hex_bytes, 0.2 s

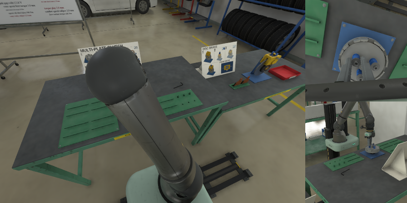R -86 534 479, 0 100 -1, -76 0 -65, 20. Base. Camera 626, 0 75 66, 100 0 0

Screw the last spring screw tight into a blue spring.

8008008007FF7FC999FFF800800800
